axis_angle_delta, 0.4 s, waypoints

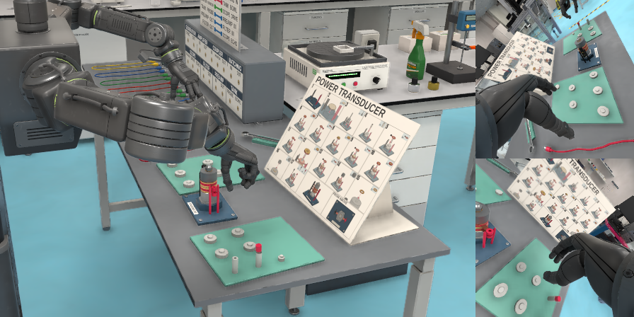R 431 -216 155, 0 1 -100, 99 17 0, 24, tips 12 21 105, 20 58 105, 5 57 105, -9 34 55, -18 33 50. L 443 258 184, 0 -1 -100, -54 84 -1, 76, tips 13 5 105, 20 -83 105, 5 -84 105, -8 -34 56, -17 -33 50. Base. Camera 8 -1325 753, 32 85 -41, 94 -35 2

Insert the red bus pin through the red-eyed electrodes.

right position: 0.9 -10.2 -6.1; rotation: -0.14 -0.01 -0.99 4.8; gripper: 2.4; thumb: 0.0 0.0 0.0; index: 0.0 0.0 0.0; middle: 0.0 0.0 0.0; ring: 0.0 0.0 0.0; little: 0.1 0.0 -0.1
left position: 0.0 0.0 0.0; gripper: 7.5; thumb: 0.0 0.0 0.0; index: 0.0 0.0 0.0; middle: 0.0 0.0 0.0; ring: 0.0 0.0 0.0; little: 0.0 0.0 0.0
base: 0.0 0.0 0.0
